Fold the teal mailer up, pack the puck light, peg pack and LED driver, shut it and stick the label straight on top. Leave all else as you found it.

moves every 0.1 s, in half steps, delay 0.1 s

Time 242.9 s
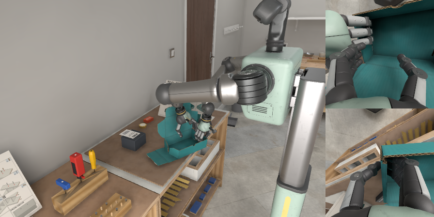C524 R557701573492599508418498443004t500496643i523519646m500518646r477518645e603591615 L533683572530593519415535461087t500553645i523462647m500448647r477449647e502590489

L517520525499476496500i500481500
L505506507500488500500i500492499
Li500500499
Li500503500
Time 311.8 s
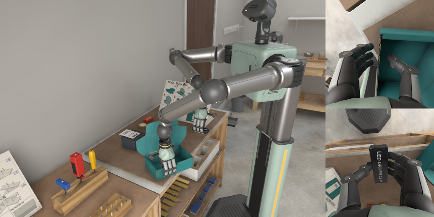C524 R552679569500600500446500416030t500476644i523524646m500524646r477524646e521579627 L497697495500600500454500589029t500524645i523478647m500478647r477478647e548580463

Lt500495500i500505500m500505500r500505500
Lt500495500i500505500m500505500r500505500
Lt500496500i500505500m500505500r500505500
Lt500496500i500505500m500505500r500505500
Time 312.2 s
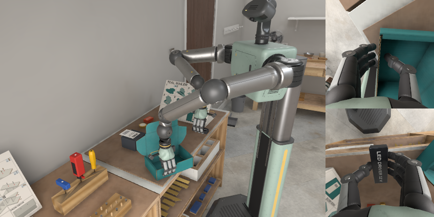C524 R552679569500600500446500416030t500476644i523524646m500524646r477524646e521579627 L497697495500600500454500589018t500519645i523484647m500483647r477484647e548580463

Lt500496500i500505500m500506500r500505500
Lt500496500i500505500m500506500r500505500
Lt500496500i500505500m500506500r500505500
Lt500496500i500505500m500506500r500505500
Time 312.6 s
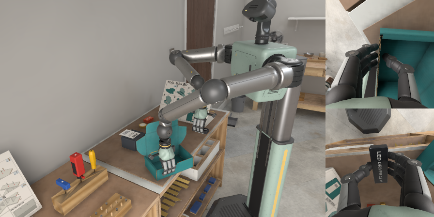C524 R552679569500600500446500416030t500476644i523524646m500524646r477524646e521579627 L497697495500600500454500589008t500515645i523489647m500489647r477489647e548580463

Lt500496501i500505500m500505500r500505500
Lt500496501i500504500
Lt500497499i500502499m500503499r500502499
Lt500490495i500505497m500506497r500505497
